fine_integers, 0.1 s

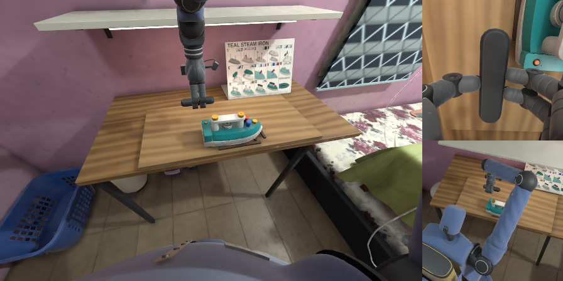R 654 83 139, 0 0 -100, -97 -23 0, 30, tips 0 -27 158, 15 26 159, -15 25 160. Base. Head 3 48. Camera 134 2 479, 67 3 -75, 5 -100 0
65422,8323,13898,-24610,19521,7,3041,0,-2746,15776,1517,2555,15937,-1517,2537,15973,0,0,0,455,8366

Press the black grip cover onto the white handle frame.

61945,3217,15053,-24641,19656,195,1597,0,-1756,15329,1517,1761,15602,-1517,1580,15626,4,5,1,455,8356
